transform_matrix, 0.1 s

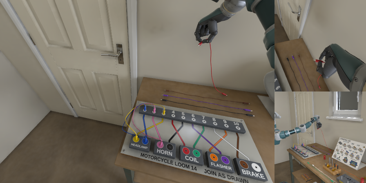R 728 -133 1177, -9 -3 -100, 83 54 -9, 1, tips 16 34 107, 19 54 108, 6 45 62, -10 43 56, -22 41 51. Base. Camera 135 17 1392, 70 18 -69, 24 -97 0
matrix: -0.544 0.834 -0.089 0.728 0.838 0.544 -0.026 -0.133 0.026 -0.089 -0.996 1.177; gripper: 0.001; thumb: 0.016 0.034 0.107; index: 0.019 0.054 0.108; middle: 0.006 0.045 0.062; ring: -0.010 0.043 0.056; little: -0.022 0.041 0.051
base: 0.000 0.000 0.000

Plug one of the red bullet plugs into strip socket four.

matrix: -0.661 0.750 -0.011 0.719 0.748 0.657 -0.096 -0.149 -0.065 -0.072 -0.995 1.203; gripper: 0.000; thumb: 0.017 0.041 0.104; index: 0.020 0.048 0.105; ring: -0.011 0.043 0.055; little: -0.021 0.041 0.051
